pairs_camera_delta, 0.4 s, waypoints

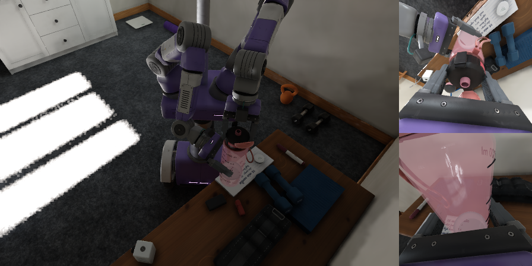R 124 105 851, 82 57 -7, -50 65 -57, 87. L 118 9 744, -6 82 56, 98 16 -14, 72. Camera 1691, 0 -65 -76

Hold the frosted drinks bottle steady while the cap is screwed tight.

R: position x=+0 y=-1 z=-1 rotation rx=+0.4 ry=+0.3 rz=-0.3 grip=-9 | L: position x=+1 y=+0 z=+1 rotation rx=+0.2 ry=+32.5 rz=+37.4 grip=-10
